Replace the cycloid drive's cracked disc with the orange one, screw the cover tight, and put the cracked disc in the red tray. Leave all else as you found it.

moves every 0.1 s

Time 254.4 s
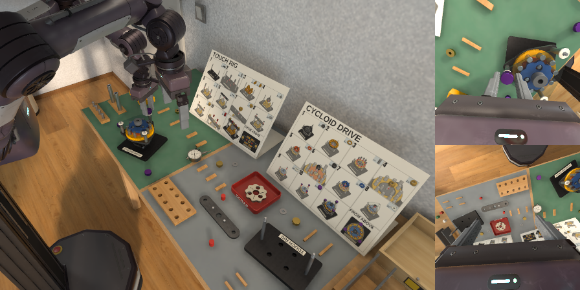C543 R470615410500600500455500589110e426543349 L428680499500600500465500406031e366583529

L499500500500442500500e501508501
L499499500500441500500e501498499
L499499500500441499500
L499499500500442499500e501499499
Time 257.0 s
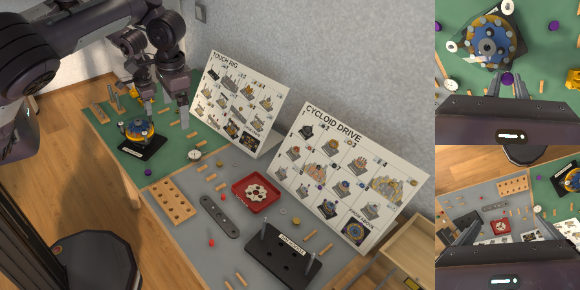C543 R471615410500600500455500589110e426543349 L428680499500600500466500594025e366586530

L498499500500558500500
L498499500500558500500e504489495
L499499500500559500500
L499499500500559500500e505487493
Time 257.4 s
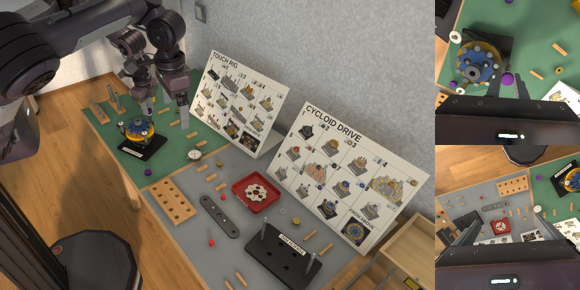C543 R470615410500600500455500589110e426543348 L428680500500600500552500586025e366581529

L499499500500558500500
L499499499500559500500
L499499499500559500500
L498499499500559500500e504496496
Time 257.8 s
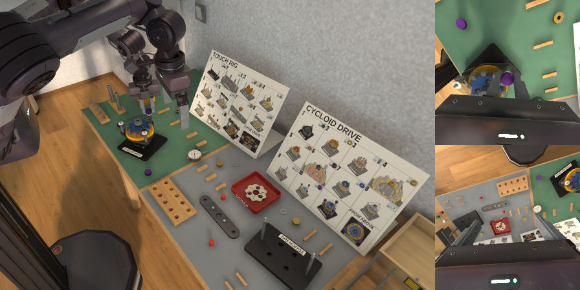C543 R470615410500600500455500589110e426543349 L428680500500600500599500513025e367576526

L498499499500559500500e503503499
L498499499500558501500
L498499499500558501500e503502498
L498499499500559500500
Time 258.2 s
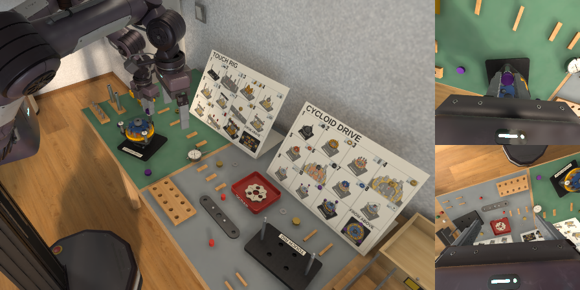C543 R470615410500600500455500589110e426543348 L429680500500600500572500431025e367576526

L498499499500559500500e503503499
L498499499500559500500
L498499499500558500500e503501498
L497499499500559500500e502504500
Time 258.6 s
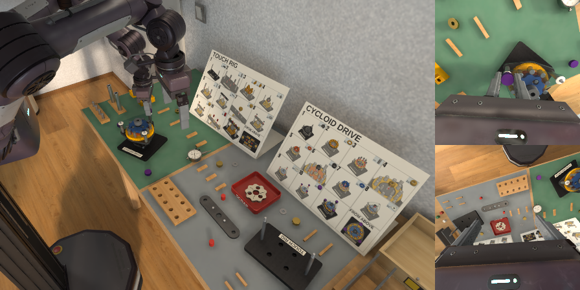C543 R470615410500600500455500589110e426543348 L429681499500600500491500400025e368575526

L497499499500559500500e502502499
L497499499500558500500e503501498
L497499500500558500500e503500498
L497499500500559500500e502503500
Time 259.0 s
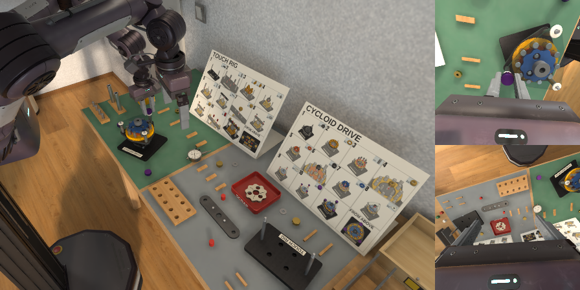C543 R471614410500600500455500589110e426543348 L429681499500600500417500445025e368575526

L497499500500559500500
L497499500500554500515
L498499500500533500506
L498499500500512499500
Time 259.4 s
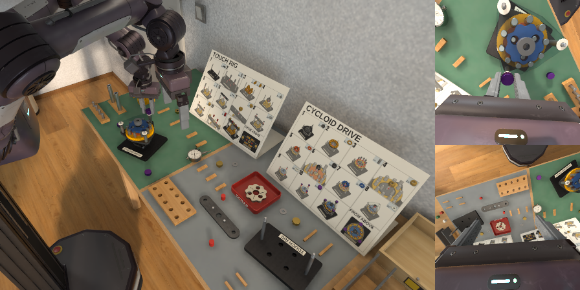C543 R471615409500600500455500589110e426543348 L428681499499600500401499515025e368573525

hold
hold
L499499500500499500500
hold
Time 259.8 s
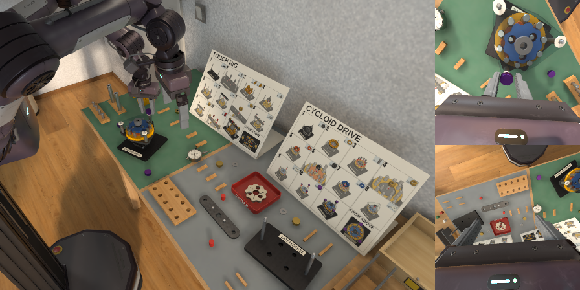C543 R470614410500600500455500589110e426543348 L428680499500600500401500517031e368573525

hold
hold
hold
L499499500500475500500
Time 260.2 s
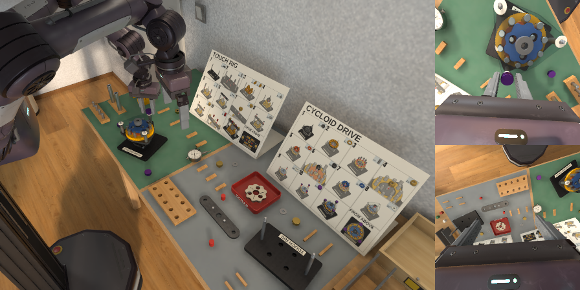C543 R471615410500600500455500589110e426543349 L428681499500600500401500516031e368573525

L499499500500450500500
L499500500500442500500
L499500500501442500500
L499499500501441500500
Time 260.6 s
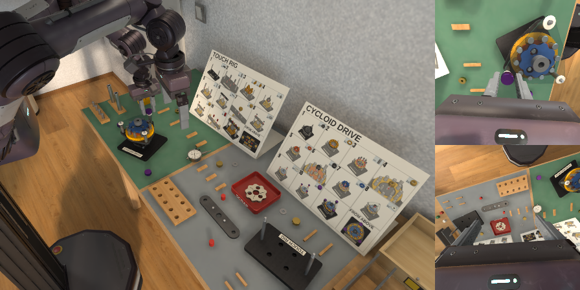C543 R470615410500600500455500589110e426543349 L428681499500600500421500439031e367579527

L499499500500441500500
L498500500500441500500e499510503
L498500500500442500500
L499499500500442499500e500506501
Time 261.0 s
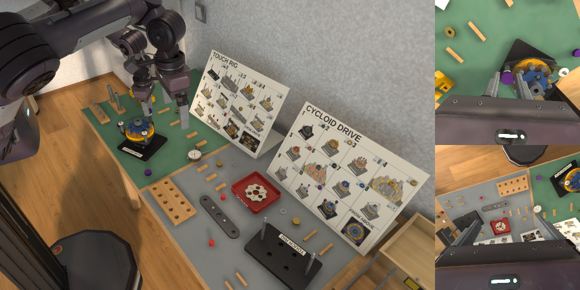C543 R470615410500600500455500589110e426543349 L428681499500600500498500400031e366584529

L499499500501442500500e502501499
L499499500501441500500
L499499500500441500500e502501499
L498500500500442500500e502500499
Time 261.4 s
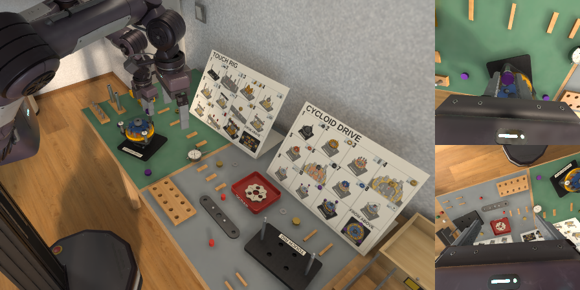C543 R470614410500600500455500589110e426543349 L428681500500600500577500436031e366585530

L498499500500442500500e502497498
L499499500500441500500
L499499500500441500500e503500498
L498500500500441500500
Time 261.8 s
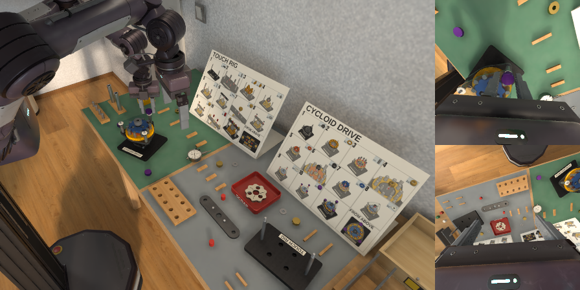C543 R470614410500600500455500589110e426543349 L428681500499600500598501520031e366585530

L499499499501442499500e503500498
L498500499500441500500e502497498
L498499499500441500500
L499499500500442500500e502501499
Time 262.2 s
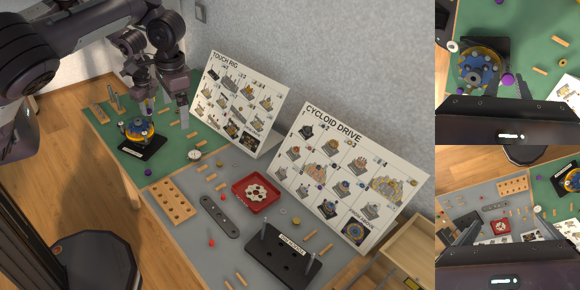C543 R470615410500600500455500589110e426543349 L428680499500600500546500589031e366585530

L499499500500441500500
L499499499500441500500e503499498
L499500499500446500469
L499499499500467500500e502502499
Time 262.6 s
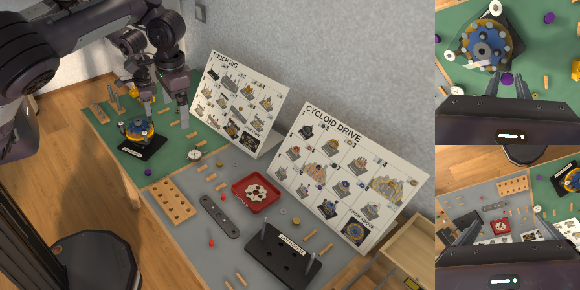C543 R470614410500600500455500589110e426543349 L428680499500600500462500592031e366585530

L498500500500488500500
hold
hold
hold
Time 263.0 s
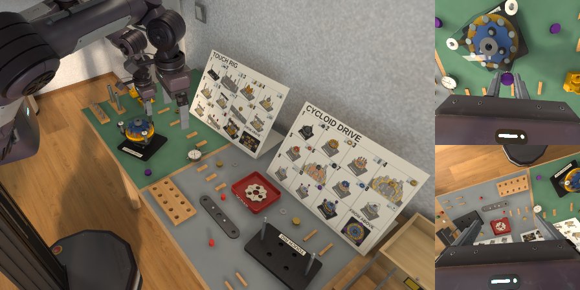C543 R470615409500600500455500589110e426543349 L428681499500600500452500588024e366585530

hold
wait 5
L498499501500525500500
L498499501500550500500e503490496
L498499501500558500500
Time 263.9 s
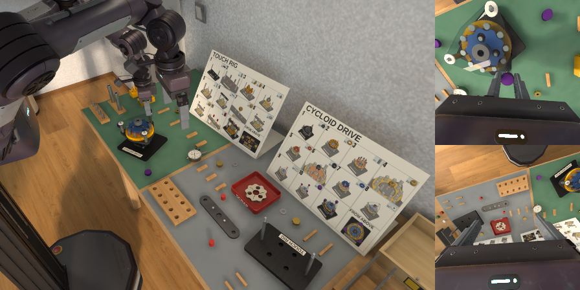C543 R471615409500600500455500589110e426543349 L428681499500600500487500599024e366583529

L498499501500558500500
L498499501500559500500e504488494
L498499500500559500500
L498499500500559500500e506488492
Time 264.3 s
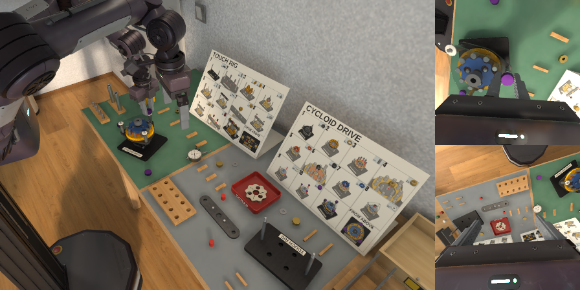C543 R471615409500600500455500589110e426543349 L428681500500600500569500572024e367578528

L498499500500559500500
L498499500500559500500e504496496
L498499500500559500500e502504500
L498499500500560500500
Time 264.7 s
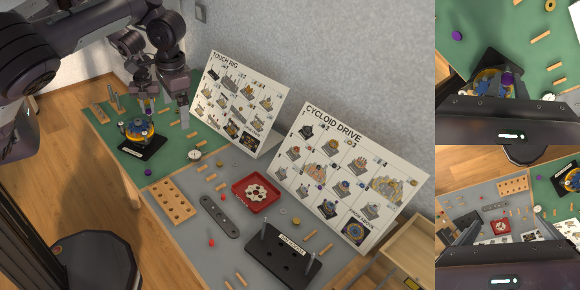C543 R471615410500600500455500589110e426543348 L428681500500600500600500491024e367576526

L498499500500559500500e503502498
L498499499500559500500
L497499499500559500500e503503499
L497499499500559500500
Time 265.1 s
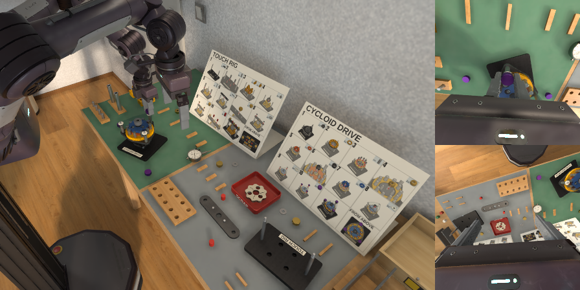C543 R471615409500600500455500589110e426543348 L429681500500600500555500417024e368576526

L497499500500559500500e502501499
L497499500500559500500e501502500
L497499500500559500500e502502499
L497499500500560500500e503501498
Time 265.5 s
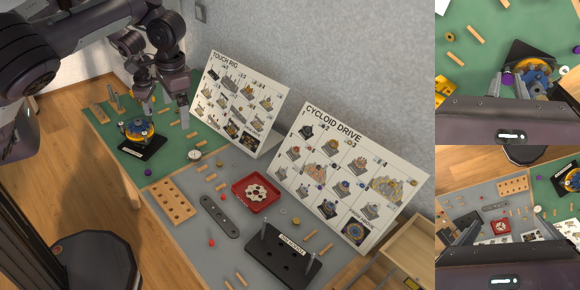C543 R471615409500600500455500589110e426543348 L429681499500600500471500404024e368576526

L497499500500560500500e503500498
L497499500501561500500e503503499
L498499500500561500500
L498500499500560500500
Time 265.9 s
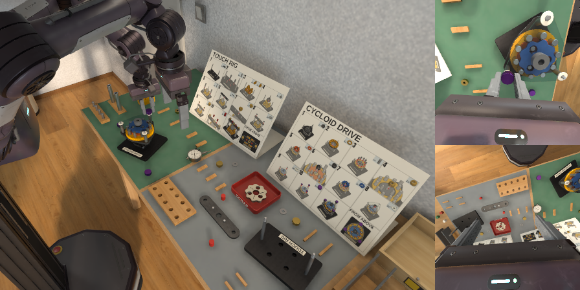C543 R470615410500600500455500589110e426543349 L428681500500600500407500463025e368575526

L498500498500556500500
L497500498500536501500
hold
hold
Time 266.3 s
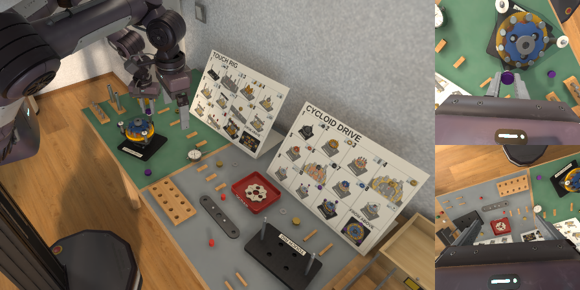C543 R471615409500600500455500589110e426543348 L428681500500600500401500515025e368572524

hold
L497499499500502500515
L497499499500502500509
hold
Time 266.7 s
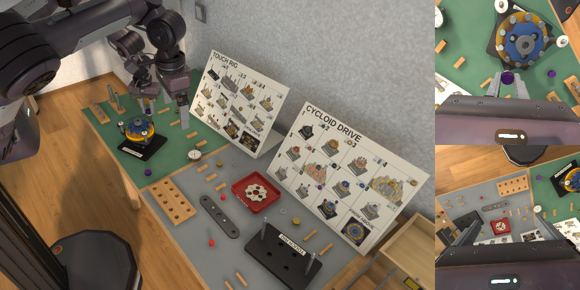C543 R471615410500600500455500589110e426543348 L428681500500600500401500516025e368572524

hold
hold
hold
hold
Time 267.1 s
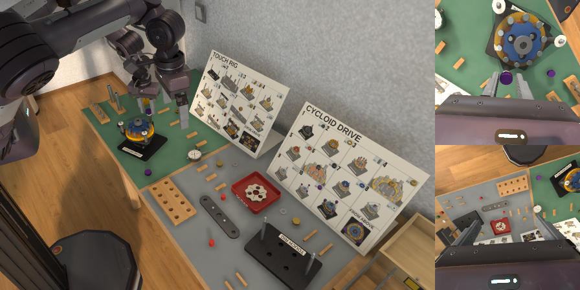C543 R470614410500600500455500589110e426543349 L428681499500600500401500517033e368572524

hold
hold
hold
hold
L499487499
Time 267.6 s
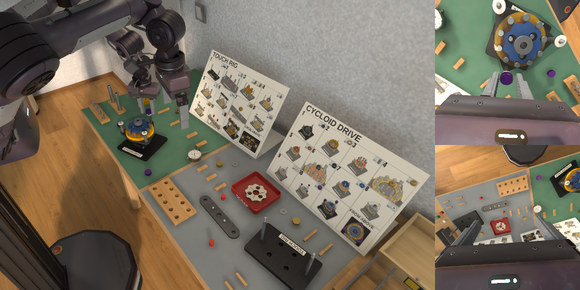C543 R470615410500600500455500589110e426543349 L428680499500600500401500517033e368572524

L499475496500496500510
L500477485500480500500
L501487472500463500500
L502494465500452500500
